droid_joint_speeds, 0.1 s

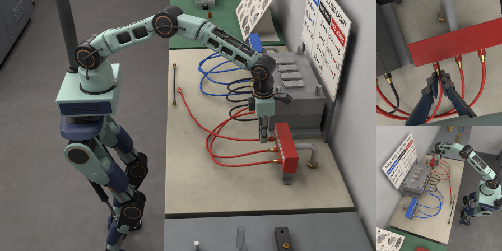R joints 19 58 -11 55 11 64 -29, 648 -276 95, 7 -2 -100, 0 -100 2, 9. Torso joints 387. Base. Camera 384 -1483 1095, 0 79 -61, 100 -2 -3

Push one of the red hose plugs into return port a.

[0.04, 0.14, 0.03, -0.30, 0.03, 0.13, 0.02, 1.00, 0.000, 0.000, 0.000, 0.00]
